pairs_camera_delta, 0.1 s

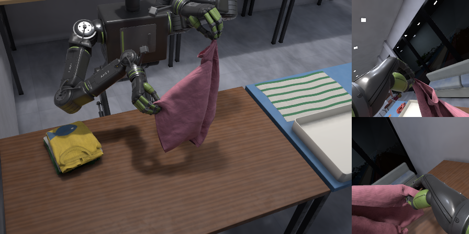R -59 -37 1285, 77 64 4, -45 58 -69, 1, tips 16 41 122, 21 58 125, 4 57 124, -13 54 121, -27 56 109. L 120 -258 1157, 54 83 13, -56 24 79, 0, tips 15 -43 122, 21 -57 125, 4 -55 124, -12 -52 121, -28 -54 110. Base. Camera 1138, 6 -73 -68

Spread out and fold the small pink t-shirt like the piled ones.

R: position x=-12 y=-15 z=-1 rotation rx=+1.9 ry=-5.4 rz=-0.6 grip=-1 thumb thumb_x=+0 thumb_y=+5 thumb_z=-2 index index_x=+0 index_y=-4 index_z=-1 middle middle_x=+0 middle_y=-1 middle_z=+0 ring ring_x=+0 ring_y=+0 ring_z=+0 little little_x=+0 little_y=+0 little_z=+0 | L: position x=+2 y=-9 z=+12 rotation rx=+0.1 ry=+1.3 rz=+1.5 thumb thumb_x=+1 thumb_y=-4 thumb_z=-2 index index_x=+0 index_y=+4 index_z=-2 middle middle_x=+0 middle_y=+1 middle_z=+0 ring ring_x=+0 ring_y=-1 ring_z=+0 little little_x=+0 little_y=+0 little_z=+0 | base forward=+0 left=+0 turn_left=+0.0
